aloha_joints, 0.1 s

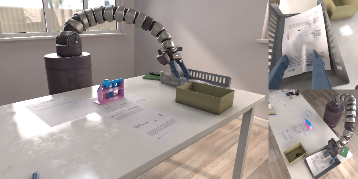R joints -100 23 29 9 -54 18 -112, 519 503 24, 53 -9 -84, 0 -99 11, 100. Torso joints 113. Camera 1324 -533 381, -73 60 -31, 64 77 0
[-1.751, 0.408, 0.508, 0.159, -0.944, 0.316, -1.951, 0.86, 0.113]

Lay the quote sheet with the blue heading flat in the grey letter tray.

[-1.731, 0.416, 0.493, 0.156, -0.915, 0.322, -1.951, 0.89, 0.112]
